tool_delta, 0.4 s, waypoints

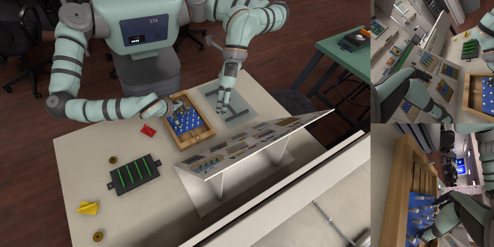R 25 620 439, 50 85 -18, 42 -6 91, 45, tips 13 0 105, 13 78 106, 5 38 53. L 127 431 386, 0 100 0, 14 0 99, 81, tips 13 10 103, 18 -89 104, 3 -90 105. Base. Camera 653, 4 83 56, 100 -4 0

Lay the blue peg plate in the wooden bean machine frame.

R503499505504499498485t500513501i501486501m500500500 L500500500500500500500t500500500i500500500m500500500 B500500500
